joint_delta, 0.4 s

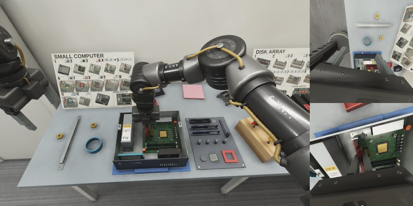R joints 93 -7 -118 74 -64 11 -7, 529 12 69, 0 0 -100, 0 -100 0, 12. L joints 134 44 -122 125 -73 25 -117, 430 311 307, 0 0 -100, 97 -23 0, 87. Torso joints 783. Base. Head -3 47. Camera 129 -4 653, 68 -4 -73, -5 -100 0

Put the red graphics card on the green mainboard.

R489497493488507496492489 L498498499494500500496500 B500500500 E501500
